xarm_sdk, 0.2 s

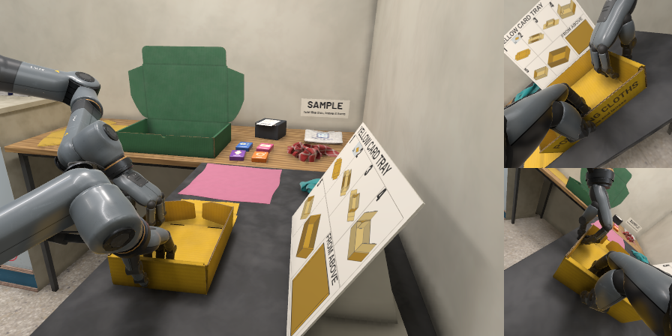R 562 -92 27, 0 7 -100, 22 97 7, 16, tips 17 37 122, 26 69 124, 6 70 124, -15 70 121. L 525 52 38, -5 0 -100, -96 28 5, 0, tips 17 -38 123, 24 -52 124, 6 -52 123, -13 -51 120. Base. Camera 721 -630 444, 7 93 -35, 100 -7 1
right.set_servo_cartesian([562.2, -92.5, 27.5, 176.0, -0.8, 167.1])
right.set_gripper_position(141)
right.move_thumb(16.7, 36.9, 122.1)
right.move_index(25.5, 68.9, 124.4)
right.move_middle(5.6, 69.7, 124.3)
right.move_ring(-14.6, 69.6, 120.5)
left.set_servo_cartesian([524.7, 52.0, 37.6, 177.2, -0.9, -106.0])
left.set_gripper_position(0)
left.move_thumb(17.0, -38.3, 123.0)
left.move_index(24.0, -52.4, 123.6)
left.move_middle(5.6, -52.2, 123.2)
left.move_ring(-12.9, -50.5, 120.3)
base.move(0.0, 0.0, 0.0)

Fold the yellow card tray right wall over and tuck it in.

right.set_servo_cartesian([562.1, -94.3, 27.4, 174.2, -0.6, 167.1])
right.set_gripper_position(4)
right.move_thumb(20.0, 56.3, 113.8)
right.move_index(24.5, 53.9, 120.4)
right.move_middle(5.6, 61.7, 122.3)
right.move_ring(-14.6, 65.6, 119.5)
left.set_servo_cartesian([524.2, 54.0, 35.4, 177.0, -0.9, -105.9])
left.move_thumb(20.4, -62.1, 113.0)
left.move_index(22.9, -39.1, 117.5)
left.move_middle(5.6, -49.0, 121.9)
left.move_ring(-12.9, -46.8, 118.6)
